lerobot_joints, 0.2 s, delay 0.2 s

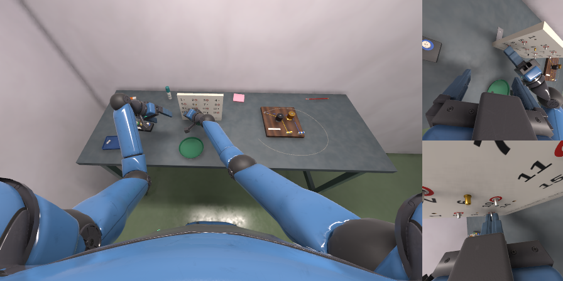R joints -26 41 41 38 -26 20, 739 170 72, 64 61 -47, 0 -61 -79, 4. L joints 18 28 93 33 -101 0, 639 272 155, 41 -43 -81, 0 -88 47, 94. Torso joints 695. Camera 100 2 759, 55 2 -83, 3 -100 0
{"right_j1.pos": -25.8, "right_j2.pos": 40.9, "right_j3.pos": 40.9, "right_j4.pos": 37.6, "right_j5.pos": -26.1, "right_j6.pos": 20.3, "right_grip.pos": 4, "left_j1.pos": 17.9, "left_j2.pos": 27.6, "left_j3.pos": 93.0, "left_j4.pos": 32.7, "left_j5.pos": -101.1, "left_j6.pos": 0.2, "left_grip.pos": 100, "t1.pos": 695.4}

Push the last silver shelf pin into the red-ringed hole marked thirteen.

{"right_j1.pos": -25.5, "right_j2.pos": 43.4, "right_j3.pos": 35.9, "right_j4.pos": 41.0, "right_j5.pos": -24.3, "right_j6.pos": 16.5, "right_grip.pos": 0, "left_j1.pos": 17.8, "left_j2.pos": 28.0, "left_j3.pos": 92.1, "left_j4.pos": 32.6, "left_j5.pos": -100.8, "left_j6.pos": 0.0, "left_grip.pos": 100, "t1.pos": 695.4}
